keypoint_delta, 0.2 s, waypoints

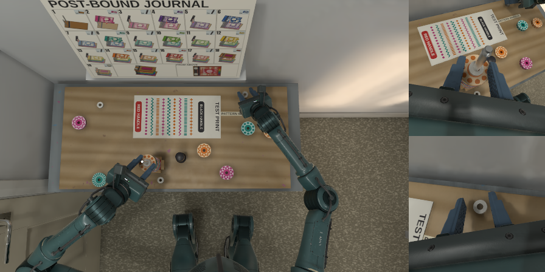R 165 1137 315, -25 70 67, 94 1 35, 37. L -176 941 38, 40 69 60, 83 0 -56, 37. Base. Camera 1185, 1 99 13, 100 -1 0

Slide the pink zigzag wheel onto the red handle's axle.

R499500499 L490500490500500500500500500 B501500500
